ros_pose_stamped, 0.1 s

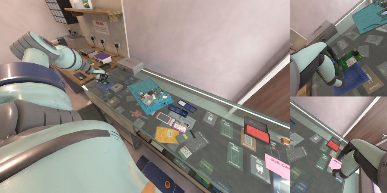R 437 -332 214, -1 1 -100, 100 0 -1, 22, tips 15 21 124, 15 73 126, 6 43 74, -10 40 66. L 430 736 60, -1 0 -100, -100 10 1, 22, tips 17 -21 107, 17 -70 108, 7 -44 65, -10 -42 57. Camera 114 49 565, 55 42 -72, 60 -80 -1
right_pose: {position: {x: 0.4375, y: -0.3318, z: 0.2136}, orientation: {x: -0.708, y: -0.706, z: 0.002, w: 0.006}}
right_gripper: {position: 0.0217}
right_thumb: {thumb_x: 0.0149, thumb_y: 0.0214, thumb_z: 0.1239}
right_index: {index_x: 0.0150, index_y: 0.0727, index_z: 0.1256}
right_middle: {middle_x: 0.0062, middle_y: 0.0434, middle_z: 0.0744}
right_ring: {ring_x: -0.0098, ring_y: 0.0402, ring_z: 0.0661}
left_pose: {position: {x: 0.4304, y: 0.7357, z: 0.0597}, orientation: {x: 0.672, y: -0.740, z: -0.004, w: 0.002}}
left_gripper: {position: 0.0215}
left_thumb: {thumb_x: 0.0169, thumb_y: -0.0208, thumb_z: 0.1069}
left_index: {index_x: 0.0172, index_y: -0.0705, index_z: 0.1080}
left_middle: {middle_x: 0.0066, middle_y: -0.0442, middle_z: 0.0645}
left_ring: {ring_x: -0.0098, ring_y: -0.0419, ring_z: 0.0573}

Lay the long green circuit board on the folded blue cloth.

right_pose: {position: {x: 0.4367, y: -0.3314, z: 0.2086}, orientation: {x: -0.708, y: -0.706, z: 0.002, w: 0.006}}
right_gripper: {position: 0.0216}
right_thumb: {thumb_x: 0.0151, thumb_y: 0.0212, thumb_z: 0.1240}
right_index: {index_x: 0.0151, index_y: 0.0716, index_z: 0.1252}
right_middle: {middle_x: 0.0061, middle_y: 0.0435, middle_z: 0.0746}
right_ring: {ring_x: -0.0098, ring_y: 0.0395, ring_z: 0.0658}
left_pose: {position: {x: 0.4299, y: 0.7354, z: 0.0594}, orientation: {x: 0.672, y: -0.740, z: -0.004, w: 0.002}}
left_gripper: {position: 0.0068}
left_thumb: {thumb_x: 0.0165, thumb_y: -0.0236, thumb_z: 0.1060}
left_index: {index_x: 0.0178, index_y: -0.0659, index_z: 0.1066}
left_middle: {middle_x: 0.0066, middle_y: -0.0443, middle_z: 0.0645}
left_ring: {ring_x: -0.0098, ring_y: -0.0416, ring_z: 0.0577}
